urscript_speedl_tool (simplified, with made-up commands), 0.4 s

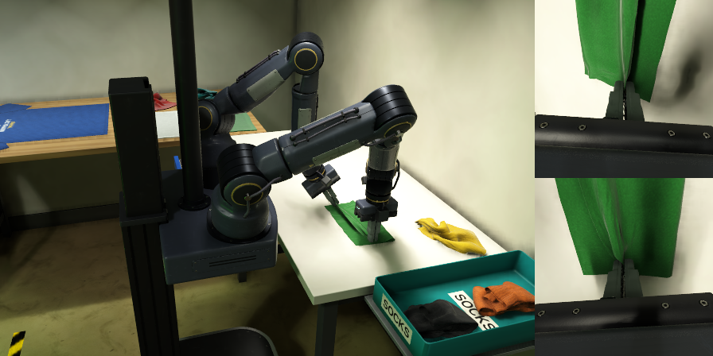R 311 752 1142, 0 100 0, 96 0 28, 2. L 225 745 1343, 52 84 15, -81 54 -24, 2. Base. Camera 1568, 0 44 90, 100 -1 0

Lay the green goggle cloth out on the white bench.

right: speedl(in_tool([0.001, -0.028, 0.001, 0.00, 0.00, 0.00]), a=5)
right: rq_move(176)
left: speedl(in_tool([0.000, 0.005, -0.003, 0.00, 0.00, 0.00]), a=5)
left: rq_move(218)
set_base([0.000, 0.000, 0.000])
